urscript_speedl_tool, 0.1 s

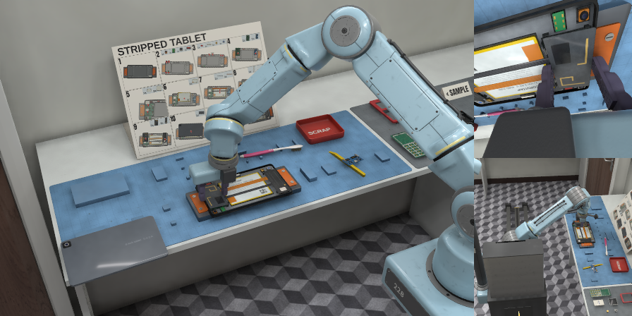R -51 844 992, -6 100 3, -92 -5 -39, 45. Base. Camera 877, -1 60 80, 100 2 0

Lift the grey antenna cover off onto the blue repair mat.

speedl(in_tool([0.000, -0.003, -0.004, 0.00, 0.00, 0.00]), a=5)
rq_move(104)
set_base([0.000, 0.000, 0.00])
